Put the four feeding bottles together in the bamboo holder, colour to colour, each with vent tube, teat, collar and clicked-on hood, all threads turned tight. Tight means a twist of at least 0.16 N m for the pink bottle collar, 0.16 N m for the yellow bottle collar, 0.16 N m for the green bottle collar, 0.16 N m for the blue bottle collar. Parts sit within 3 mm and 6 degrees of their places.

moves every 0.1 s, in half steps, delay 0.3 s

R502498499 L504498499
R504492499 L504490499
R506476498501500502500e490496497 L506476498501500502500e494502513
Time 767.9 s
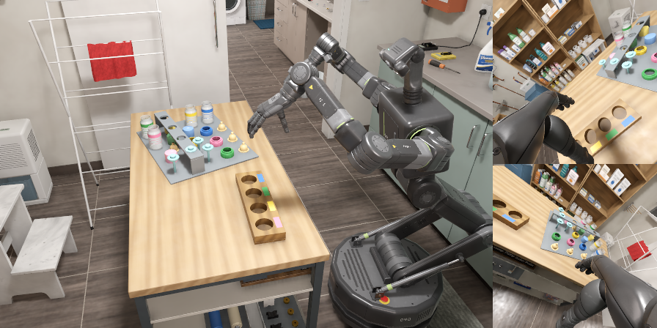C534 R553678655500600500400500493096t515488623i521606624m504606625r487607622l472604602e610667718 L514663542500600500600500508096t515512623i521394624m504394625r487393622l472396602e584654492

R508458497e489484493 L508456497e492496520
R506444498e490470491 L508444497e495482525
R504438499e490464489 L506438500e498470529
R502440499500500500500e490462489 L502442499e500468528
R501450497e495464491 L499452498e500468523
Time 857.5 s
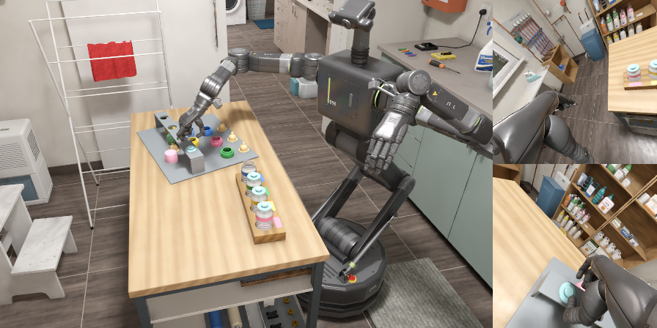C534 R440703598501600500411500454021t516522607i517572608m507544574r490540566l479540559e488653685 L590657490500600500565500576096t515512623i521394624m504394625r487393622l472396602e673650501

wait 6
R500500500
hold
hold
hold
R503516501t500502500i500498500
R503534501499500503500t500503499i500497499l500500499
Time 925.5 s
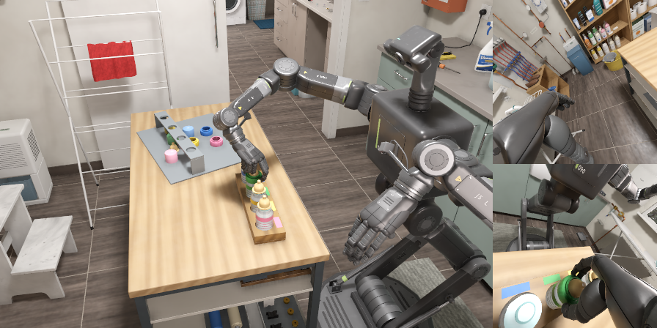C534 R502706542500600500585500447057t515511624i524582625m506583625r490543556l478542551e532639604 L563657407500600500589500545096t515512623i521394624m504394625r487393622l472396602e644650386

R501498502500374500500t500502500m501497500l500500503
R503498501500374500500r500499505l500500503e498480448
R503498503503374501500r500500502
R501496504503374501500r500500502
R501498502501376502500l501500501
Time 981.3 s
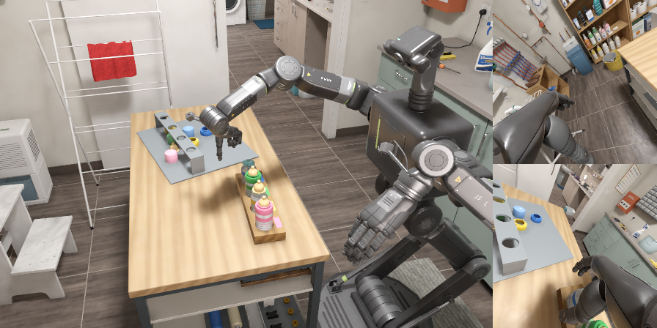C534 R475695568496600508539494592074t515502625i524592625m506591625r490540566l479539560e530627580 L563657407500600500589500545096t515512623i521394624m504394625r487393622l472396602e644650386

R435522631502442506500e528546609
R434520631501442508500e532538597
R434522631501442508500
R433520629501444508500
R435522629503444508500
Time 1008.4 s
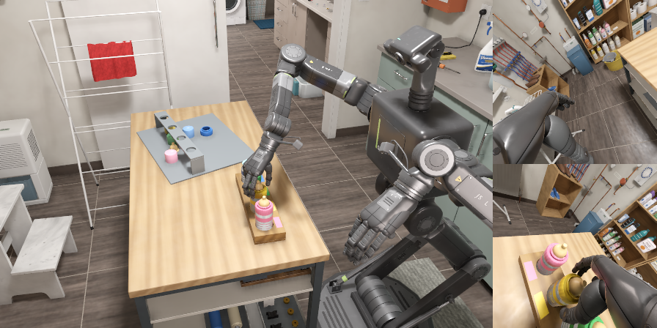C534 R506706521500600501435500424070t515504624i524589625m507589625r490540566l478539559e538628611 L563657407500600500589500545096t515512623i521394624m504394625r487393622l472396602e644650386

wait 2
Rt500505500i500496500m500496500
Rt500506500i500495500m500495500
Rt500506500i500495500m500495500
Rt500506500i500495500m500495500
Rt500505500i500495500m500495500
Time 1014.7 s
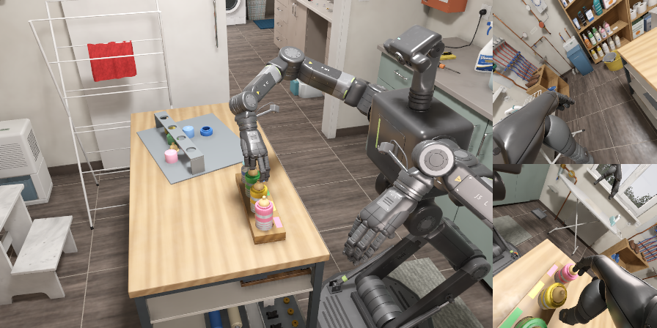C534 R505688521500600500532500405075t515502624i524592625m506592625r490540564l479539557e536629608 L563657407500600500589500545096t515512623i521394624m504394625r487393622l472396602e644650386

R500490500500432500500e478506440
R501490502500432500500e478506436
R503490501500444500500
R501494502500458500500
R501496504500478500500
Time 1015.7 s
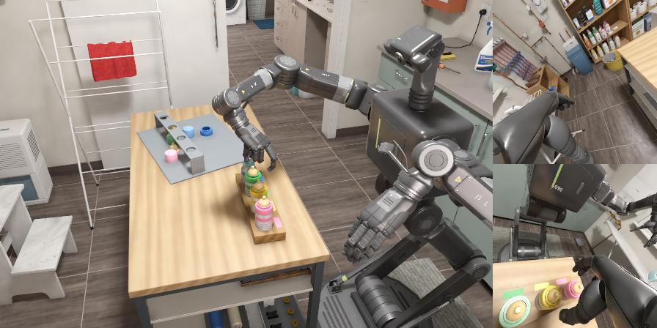C534 R506680521500600499585499447075t515502624i524592625m506592625r490540566l478539559e530631591 L563657407500600500589500545096t515512623i521394624m504394625r487393622l472396602e644649386

B499498501
B498493505
B496485512
B493475519
B490466526
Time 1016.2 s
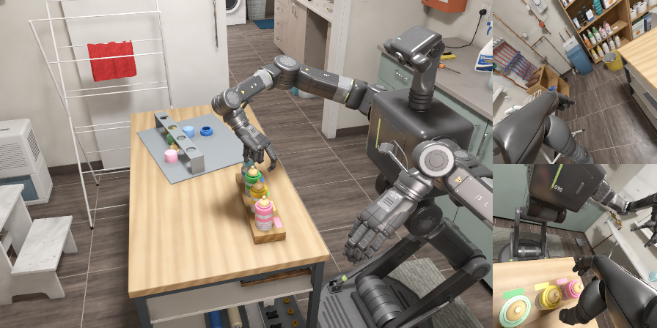C534 R505680521500600500585500448075t515502624i524592625m506592625r490540566l478539559e530631591 L563658407500600500589500546096t515512623i521394624m504394625r487393622l472396602e645649386

B488459531
B486452537
B485447541
B484441546
B484437549
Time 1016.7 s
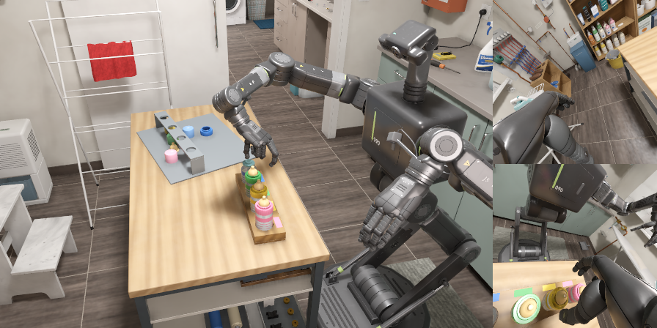C534 R506680527500600500589500454075t515502624i524592625m506592625r490540566l478539559e526631599 L573657417500600500585500552096t515512623i521394624m504394625r487393622l472396602e655649403

B483433551
R500498504 B482432552
B482431553
B483432552
B483435550
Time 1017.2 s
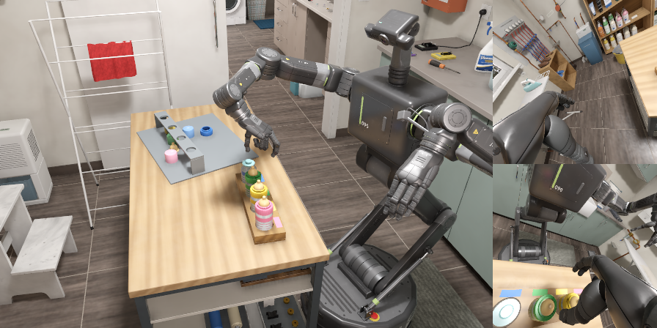C534 R507680541500600500596500472075t515502624i524592625m506592625r490540566l478539559e514631613 L593657446500600500574500567096t515512623i521394624m504394625r487393622l472396602e675649442

B483438548
B484441545
B486447540
B487453536
B489461531
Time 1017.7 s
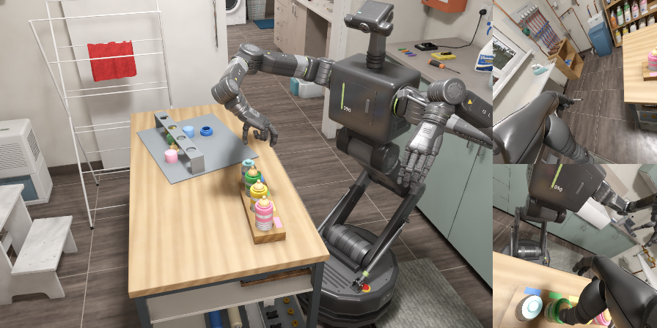C534 R506680555500600500600500490075t515502624i524592625m506592625r490540566l478539559e498631627 L608657478500600500560500580096t515512623i521394624m504394625r487393622l472396602e690650491

B491469524
B493476518
B496485512
hold
hold
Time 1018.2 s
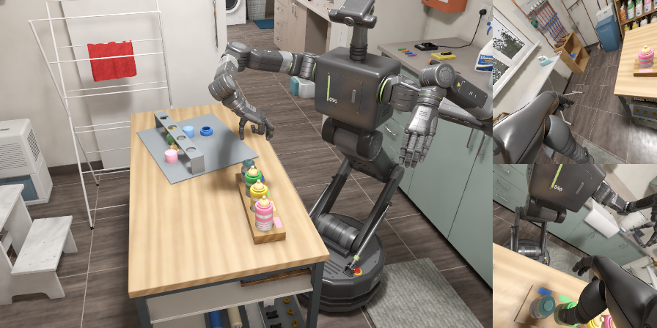C534 R503680563501600499600499501075t515502624i524592625m506592625r490540566l478539559e487631634 L613657498500600500551500586096t515512623i521394624m504394625r487393622l472396602e693649523

hold
hold
hold
hold
hold
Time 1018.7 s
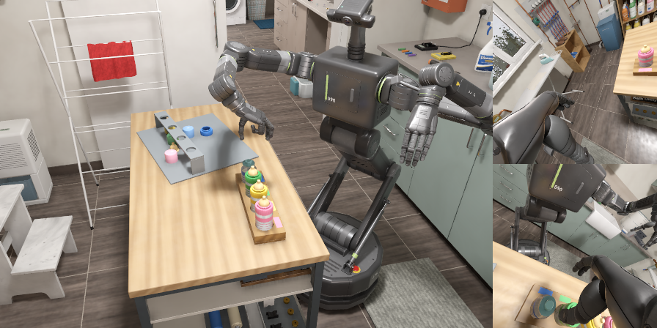C534 R503680564500600500600500503075t515502624i524592625m506592625r490540566l478539559e485631635 L614658500500600500549500587096t515512623i521394624m504394625r487393622l472396602e694649529

hold
hold
R483502511497486499500t500503500i500497500m500497500
R462506523497470499500t500506500
R436514534497454497500t501522499i499489500m500490499r500500498l500500499
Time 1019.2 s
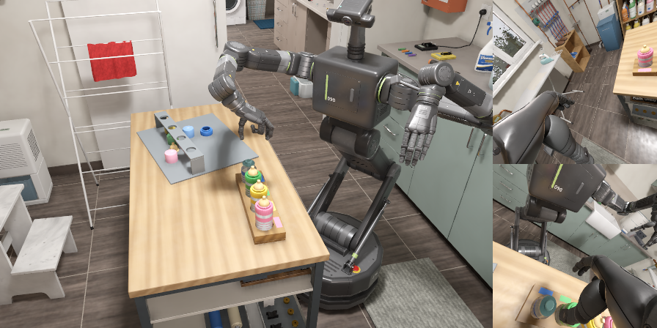C534 R503680564500600500600500503075t515502624i524592625m506592625r490540566l478539559e485631635 L614657500500600500549500587096t515512623i521394624m504394625r487393622l472396602e693649528

R422520542494442496500t500505500i500497500m500497500r499500500l500500501
R410526546494434496500t500496500i500501500m500501500r500500501
R411526548494430496500m500504501r500500501e511504472
R417526546495434498500i500502500e524472466
R424520541495440498500e533452462
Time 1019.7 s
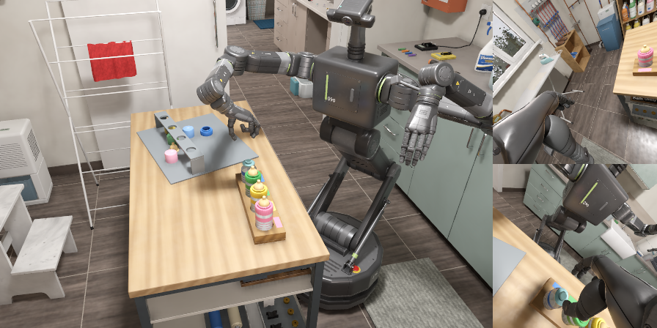C534 R490683570504600496593498536055t515515624i524585625m506585625r490540565l478539559e484635633 L614657500500600500549500587096t515512623i521394624m504394625r487393622l472396602e693649528

R422520542496442500500t500499500e534460460
R414518545495436498500e530478465
R407522547495432498500e516502475
R407524547496430495500
R407526547498430494500
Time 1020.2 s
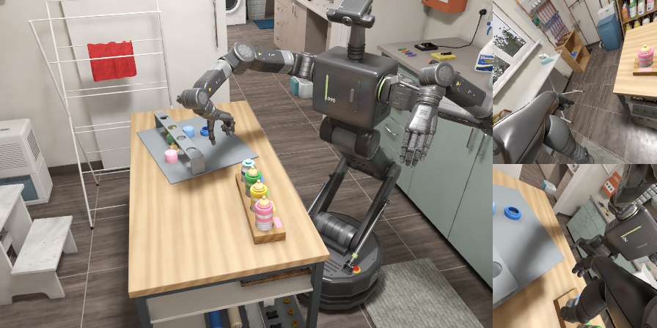C534 R470690580509599495561498579068t515506624i524588625m506589625r490540566l478539560e490630625 L614657500500600500549500587096t515512623i521394624m504394625r487393622l472396602e693650528

R409526547500430496500e485540506 Le500498500
R406526546502430495500e481544513
R406528546502430495500e478540521 Le501498502
R408528545502430495500e479532529
R406522546500430496500e476522534
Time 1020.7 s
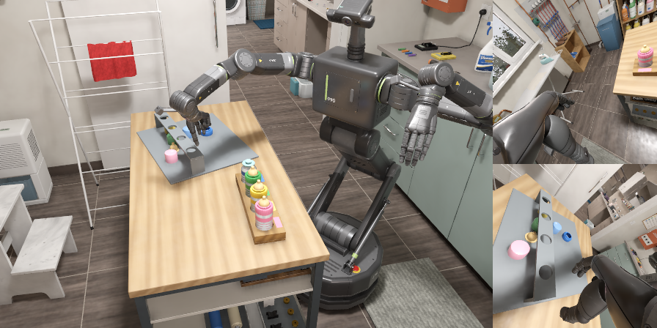C534 R447696592517599500506499600068t515505624i524588625m506589625r490540566l478539560e490635622 L614657500500600500549500587096t515512623i521394624m504394625r487393622l472396602e693650528

R412534545500430496500e475520541
R418536539500430496500e473516548
R429544533502432495500e476516551
R442556528502432495500e475518560
R459554517501440497500e479514557
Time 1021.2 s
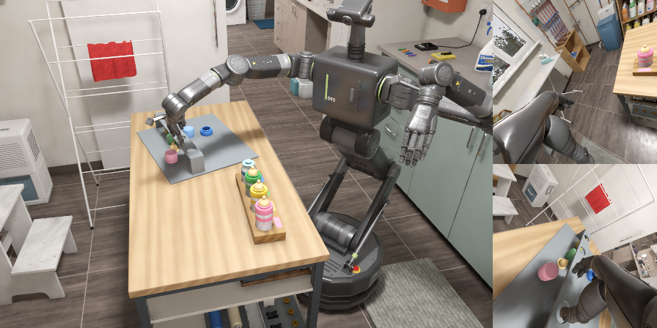C534 R425703603519597513449499586068t515505624i524588625m506589625r490540566l478539560e485643629 L614657500500600500549500587096t515512623i521394624m504394625r487393622l472396602e694649529

R480546510499456498500
R494532502500472500500
R498518501500484500500
R500508500 L501498502
hold
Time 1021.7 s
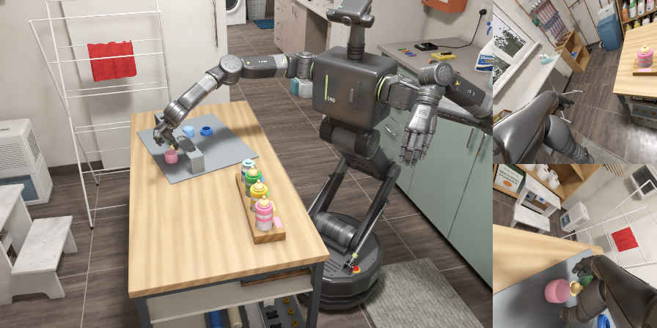C534 R414715608515596523415500553068t515505624i524588625m506589625r490540566l478539560e479647641 L614657500500600500549500587096t515512623i521394624m504394625r487393622l472396602e694649528

hold
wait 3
R501498502500498500500
R501502502
R500520504
R501538508
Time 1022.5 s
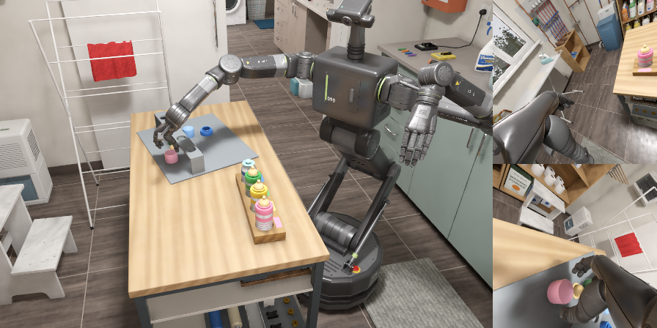C534 R414717608513596524413500548068t515505624i524588625m506589625r490540566l478539560e479648643 L614657500500600500549500587096t515512623i521394624m504394625r487393622l472396602e693649528

R503544509
R504538511
R505522507
R502508506
R501498502
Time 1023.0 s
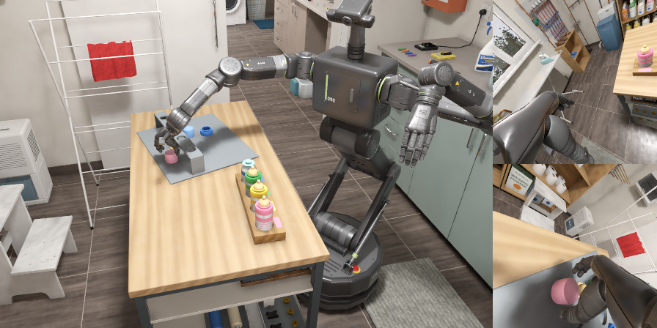C534 R414723609513596524412500548068t515505624i524588625m506589625r490540566l478539560e479651643 L614657500500600500549500587096t515512623i521394624m504394625r487393622l472396602e693649528

hold
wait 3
R503498501
hold
hold
hold
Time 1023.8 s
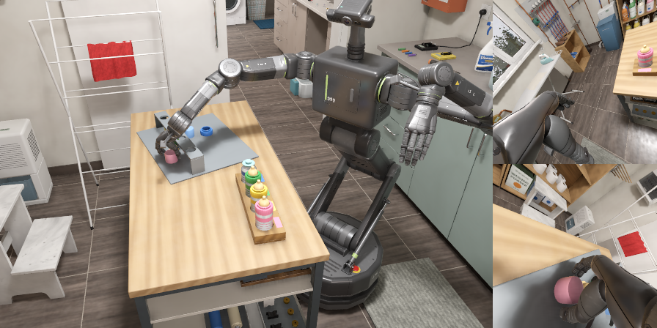C534 R415726610513596524412500548068t515505624i524588625m506589625r490540566l478539560e479652643 L614657500500600500549500587096t515512623i521394624m504394625r487393622l472396602e693649528

Rt500505500i500495500m500495500
hold
Rt500505500i500495500m500495500
Rt500504500i500495500m500495500
Rt500504500i500495500m500495500
Rt500504500i500495500m500495500
Rt500504500i500495500m500495500
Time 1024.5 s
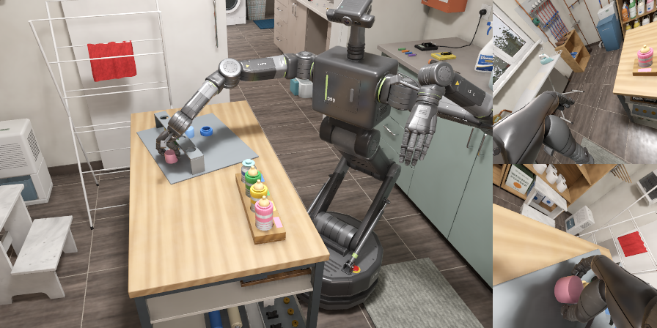C534 R415726610513596524412500548059t515510624i524584625m506584625r490540566l478539560e478652644 L614657500500600500549500587096t515512623i521394624m504394625r487393622l472396602e693649528

Rt500504500i500495500m500495500
Rt500499500i500499500m500495500
Rt501518498i499492499m500492498r500500499l501500499
Rt503537490i498483496m500484494r500500497l501500497
Rt505551480i498476493m499478491
R501482502500496500500t505549481i498476493m499477491r500500497l501500497
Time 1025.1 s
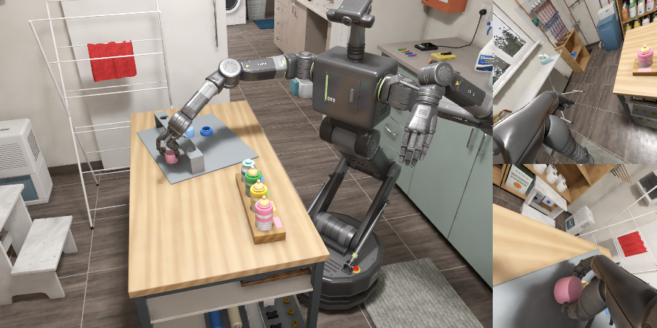C534 R415726610513596524412500548048t515513625i524577626m506577626r490540566l478539560e478652644 L614657500500600500549500587096t515512623i521394624m504394625r487393622l472396602e693649528

R501456502500492500500t505550479i497473492m499475490r500500497l501500498
R506422498500482500500l500500498e494454541
R514394491500470500500r500500497l500500498e492446554
R531390469498460501500
R556410439498454501500r500501497l500501498
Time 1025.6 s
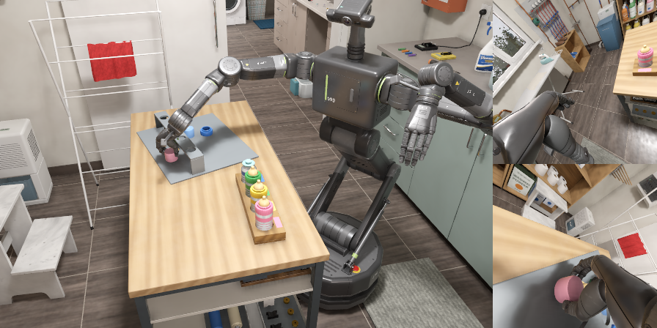C534 R415724610513596525411500546044t516517624i524576625m505576625r490540563l479539557e478649645 L614657500500600500549500587096t515512623i521394624m504394625r487393622l472396602e693649528

R579444413500454500500
R588468399502458499500r500501498l500501498
R591478394502458499500
R593482395500460500500t504549479r500501498l500501498
R592482398499460498500
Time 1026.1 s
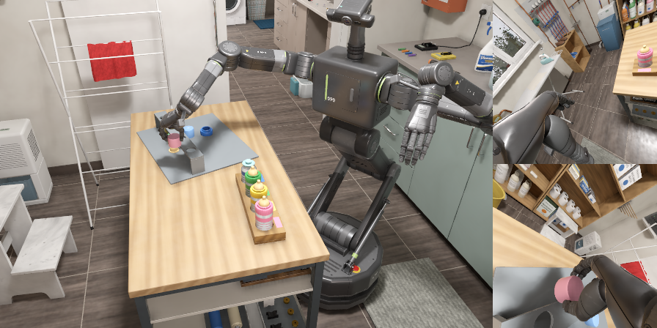C534 R423702601504596527402500518044t516517625i523576625m505575625r490540559l479540553e478637654 L614657501500600500549500587096t515512623i521394624m504394625r487393622l472396602e693649528

R592482398499460498500
R591482400499460498500r499502499
R592482398500460500500
R590482398500462500500e533486432
R592482398500460500500e536486436
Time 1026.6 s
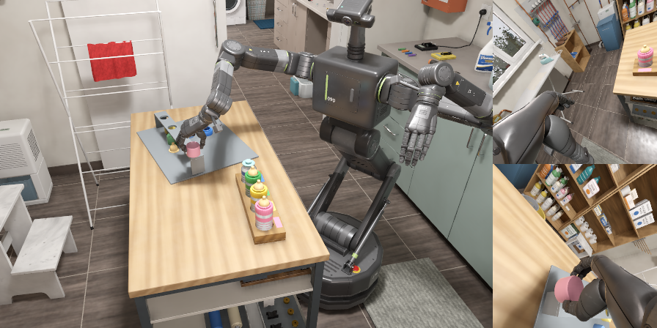C534 R447696573494596527402500479044t516517624i523576625m505575625r490542556l478542551e481633642 L614657500500600500549500587096t515512623i521394624m504394625r487393622l472396602e693649528

R591482400497460499500
R591482400497460499500
R591484400499460498500
R590482398500460500500
R589482401498462501500
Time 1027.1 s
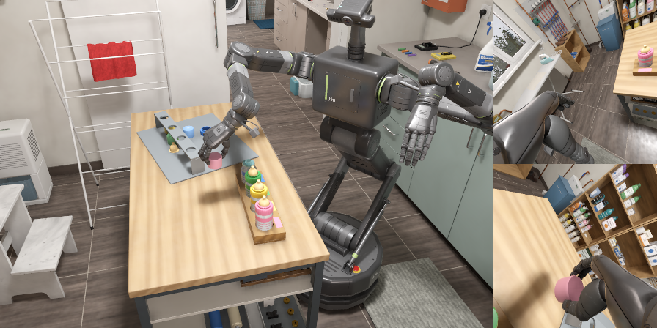C534 R470692546485596524415500447044t516517624i523576625m505575625r490543556l478542551e489630626 L614657500500600500549500587096t515512623i521394624m504394625r487393622l472396602e693649528

R591482400498460501500
R592482402498460501500
R588480403498460501500t503549479e565538433
R574482417497466499500e556552443
R555490441499476498500e547550455
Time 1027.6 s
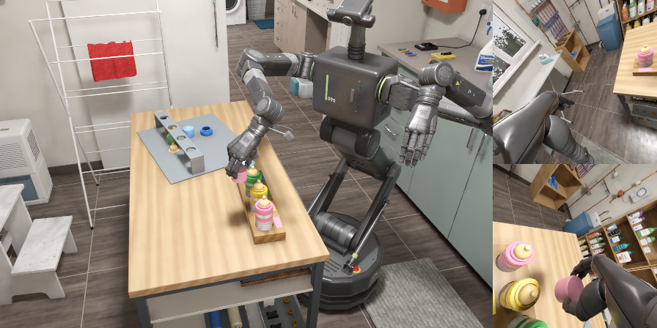C534 R490689523479596519435500424044t516517624i523576625m505575625r490543556l478542551e502631609 L614657500500600500549500587096t515512623i521394624m504394625r487393622l472396602e693649528

R532492465498486501500e535524474
R517496483498492501500e522516483
Re510506492
R503498501
hold
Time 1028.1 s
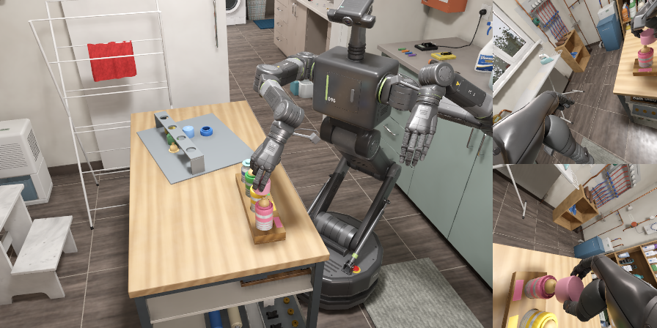C534 R509686501475596512459501409044t514517624i523576625m505576625r490543556l478542551e515640596 L614657500500600500549500587096t515512623i521394624m504394625r487393622l472396602e693649528

hold
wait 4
R498496505
hold
hold
hold
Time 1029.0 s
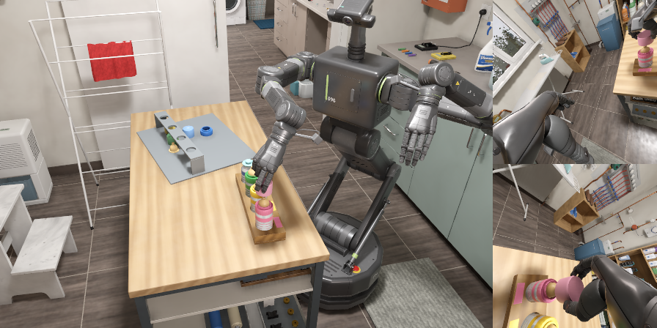C534 R510685500474596511461500408044t514517624i523576625m505576625r490543556l478542551e516641596 L614657500500600500549500587096t515512623i521394624m504394625r487393622l472396602e693649528

R501510502498500494500
R500524500497500491500
R500534500
R501534502
R501532502
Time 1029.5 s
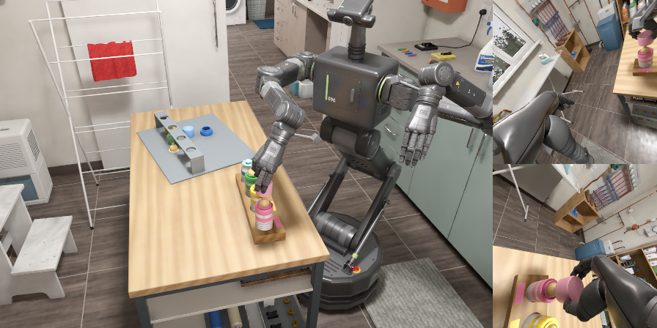C534 R510687500476597510461500408044t514517624i523576625m505576625r490543556l478542551e516641596 L614657500500600500549500587096t515512623i521394624m504394625r487393622l472396602e693649528

R500530504
R500528504
R500524504t506549479
R499514503
hold
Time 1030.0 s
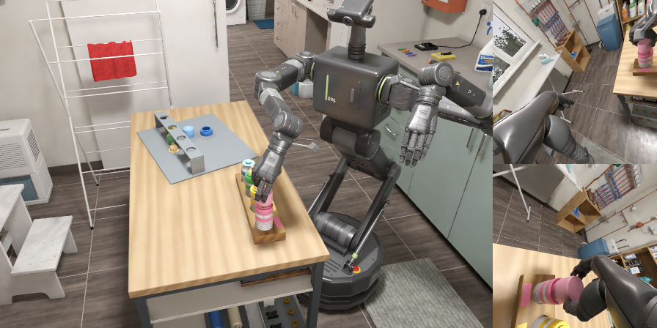C534 R510695500478597510461500408044t514517624i523576625m505576625r490543556l478542551e515646596 L614657500500600500549500587096t515512623i521394624m504394625r487393622l472396602e693649528

hold
hold
R501490504
R501472504
R499454503
R499446503
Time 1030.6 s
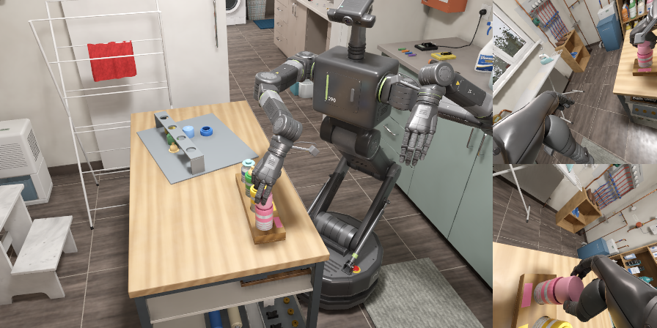C534 R510697500478597509461499408044t514517624i523576625m505575625r490543556l478542551e514648596 L614657500500600500549500587096t515512623i521394624m504394625r487393622l472396602e693649528

R500452504
R501464504
R501476502
R501484502
hold
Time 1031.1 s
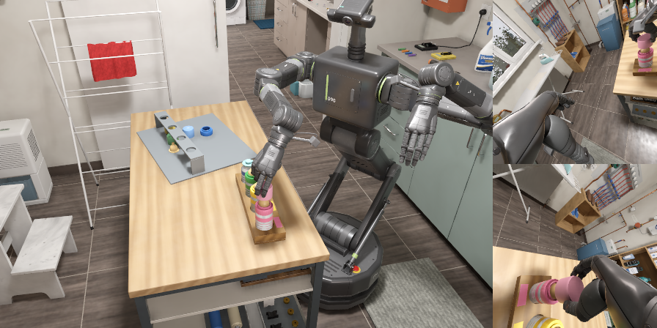C534 R510688500478597510461500408044t514517624i523576625m505576625r490543556l478542551e515643596 L614657500500600500549500587096t515512623i521394624m504394625r487393622l472396602e693649528

R500496504
hold
hold
hold
R501512502
R500528500499500498500
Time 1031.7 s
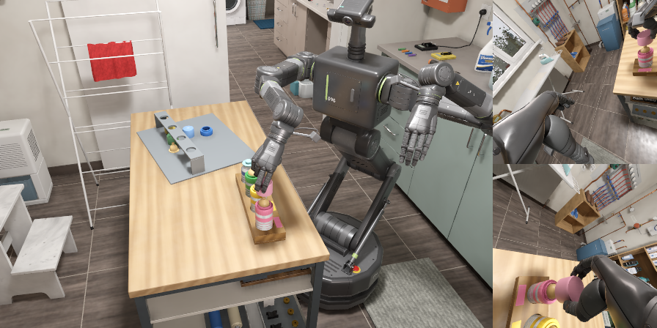C534 R510685500478597510461500408044t514517624i523576625m505576625r490543556l478542551e515641596 L614657500500600500549500587096t515512623i521394624m504394625r487393622l472396602e693649528

R500536500
R501534502
R501530504
R500530504
R499526503
R499522503
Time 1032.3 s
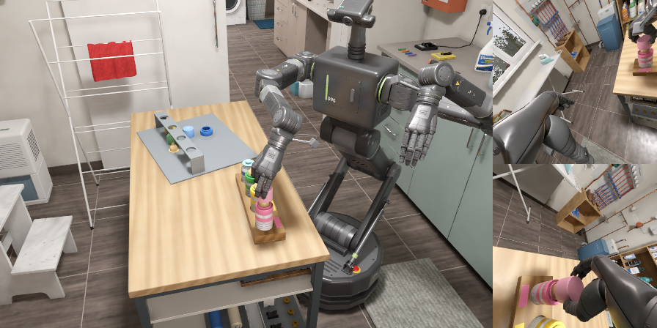C534 R510692500479597509461500408044t514517624i523576625m505576625r490543556l478542551e515644596 L614657500500600500549500587096t515512623i521394624m504394625r487393622l472396602e693649528

R501512504
R500506504
hold
hold
hold
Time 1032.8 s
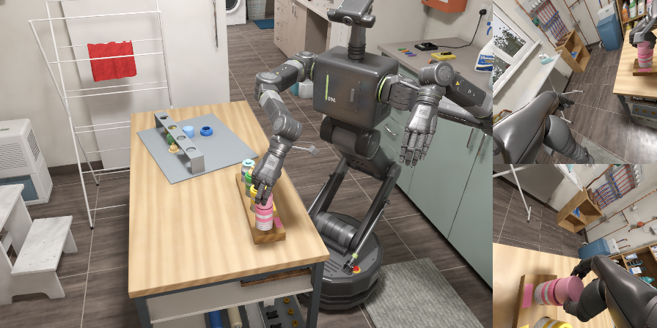C534 R510697500479597509461500408044t514517624i523576625m505576625r490543556l478542551e515647596 L614657500500600500549500587096t515512623i521394624m504394625r487393622l472396602e693649528

R499490503
R499472503t507549479i497472492m500475491
R499454503
R500446504
R501452504
R501462504
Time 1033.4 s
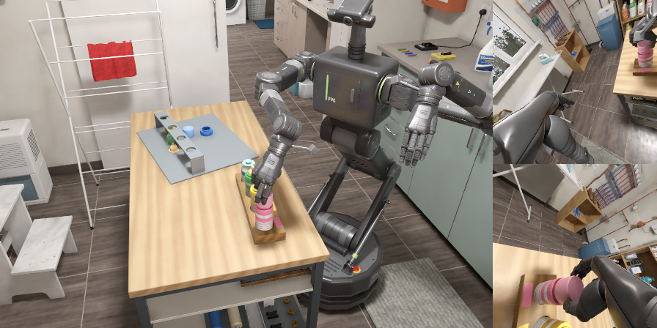C534 R510696500479597510461501408044t514517624i523576625m505575625r490543556l478542551e515646596 L614657500500600500549500587096t515512623i521394624m504394625r487393622l472396602e693649528

R501476502
R501486502
hold
hold
R500496504
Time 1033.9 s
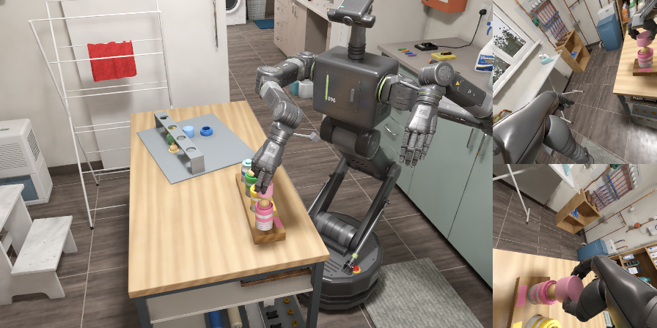C534 R510686500479597509461500408044t516517624i523576625m505575625r490543556l478542551e516641596 L614657500500600500549500587096t515512623i521394624m504394625r487393622l472396602e693649528

hold
Rt504549480m501475491
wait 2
R500514504
R500528504502500499500
R500536504
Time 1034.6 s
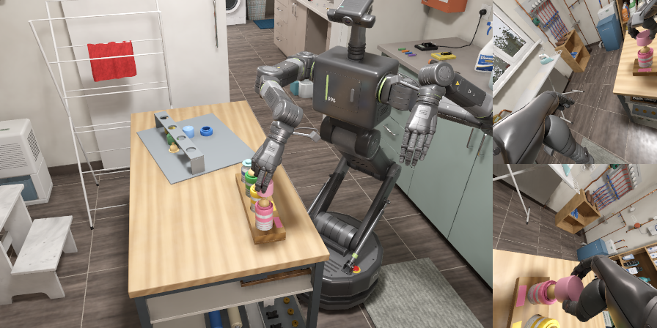C534 R510685500479597509461500408044t516517624i523576625m506575625r490543556l478542551e516641596 L614657500500600500549500587096t515512623i521394624m504394625r487393622l472396602e693649528

R500534504
R500532504
R500530504
R501526502
R501520502
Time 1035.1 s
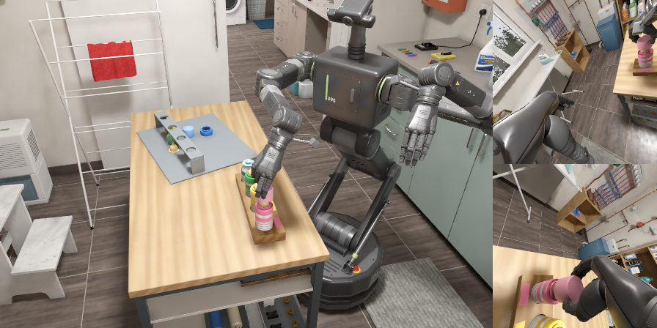C534 R510691500479597510461501408044t516517624i523576625m506575625r490543556l478542551e515644596 L614657500500600500549500587096t515512623i521394624m504394625r487393622l472396602e693649528

R501512502
Rt503549479i498472492
R500506504
hold
hold
